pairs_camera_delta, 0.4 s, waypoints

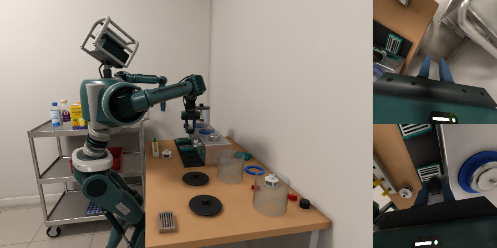R 25 40 1316, 0 97 26, 99 -4 16, 31. L -171 -107 1575, -1 97 24, -50 -21 84, 22. Base. Camera 504, 0 -97 -25

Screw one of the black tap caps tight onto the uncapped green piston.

R: position x=+0 y=+0 z=-1 rotation rx=+0.0 ry=+17.0 rz=+4.4 grip=-11 | L: position x=+0 y=+0 z=+0 | base forward=+0 left=+0 turn_left=+0.0
